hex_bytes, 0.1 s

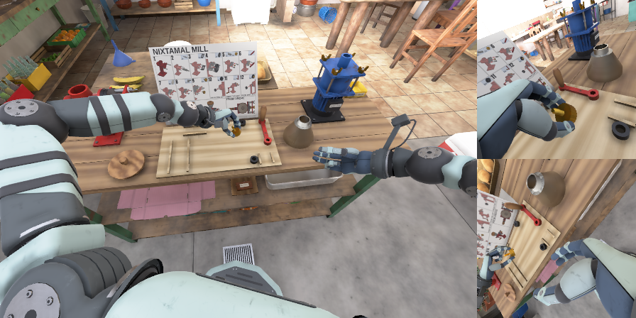R 211 389 292, -95 6 30, 18 91 37, 50, tips 12 6 105, 20 69 105, 5 69 105, -8 34 56. L -13 487 466, 49 87 -9, -38 12 -92, 24, tips 12 -19 105, 20 -56 106, 5 -55 105, -9 -35 47. Base. Camera 607, 0 82 57, 100 0 0

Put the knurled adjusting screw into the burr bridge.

7857A78EE8437D588C6AF7FD7E78028007F37FF8008008008007FD7F28A68647E982F8EA804E05800800800800800800800800800800800800800800800
